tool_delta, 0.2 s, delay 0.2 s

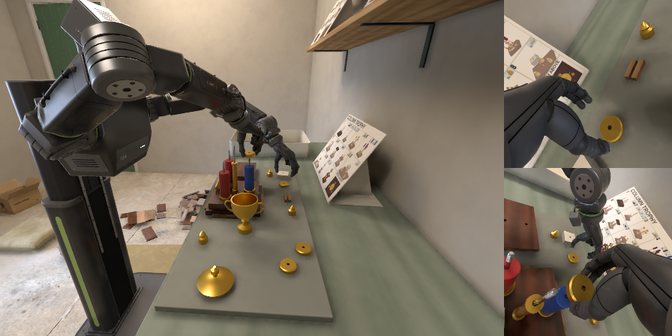R -8 237 729, -1 100 1, 76 0 65, 35, tips 13 14 104, 20 62 106, 5 61 106, -8 35 47, -18 35 43. L 132 363 857, 1 100 0, -83 1 56, 57, tips 12 -5 105, 20 -74 105, 5 -74 105, -8 -34 56, -18 -33 50. Base. Camera 440, 0 37 93, 100 0 0

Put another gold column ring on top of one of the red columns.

R500500506500500500485t501513498i499492498m500494498r500500500l500500500 L500500500500500500501t500501500i500500500m500500500r500500500l501500500 B500500500
